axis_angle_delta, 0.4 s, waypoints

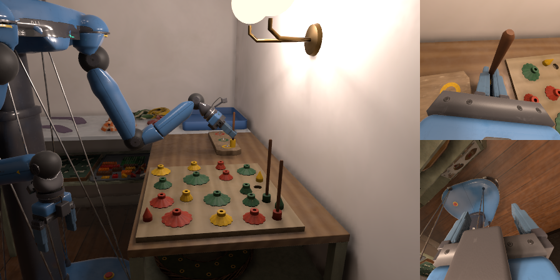R 202 -227 763, 0 0 -100, -8 -100 0, 94. L 610 423 923, 77 2 -64, 4 -100 1, 9. Base. Camera 794 -829 1276, -22 93 -29, 97 23 1

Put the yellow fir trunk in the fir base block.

left position: -3.6 8.6 -0.6; rotation: 0.04 0.01 1.00 8.3; gripper: 0.0
base: 0.0 0.0 0.0
